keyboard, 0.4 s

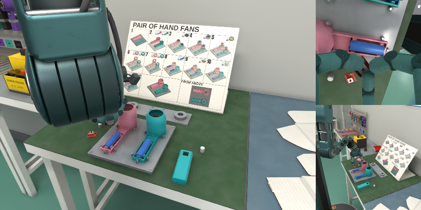R -133 345 479, 11 98 -14, -63 -4 -78, 11, tips 0 -15 136, 9 5 134, -13 8 136. Base. Camera 422, 0 51 86, 100 0 0

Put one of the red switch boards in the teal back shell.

> d82 f12 s18 k5 e30 j3 x11
